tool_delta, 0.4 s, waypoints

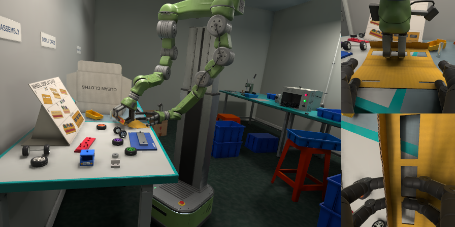R -259 337 1165, -39 88 -26, 75 47 48, 20, tips 18 -21 131, 18 14 130, -18 14 129, -18 -21 132. L -143 333 1253, -84 8 -54, -54 0 84, 126, tips 18 74 147, 18 -74 147, -18 -74 146, -18 74 146. Base. Camera 1159, 2 22 98, 100 -9 0

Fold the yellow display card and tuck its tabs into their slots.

R501510498501500500498t500503499i500500500m500501501r500507497 L495498500500499500500m500502501r500500500 B500500500
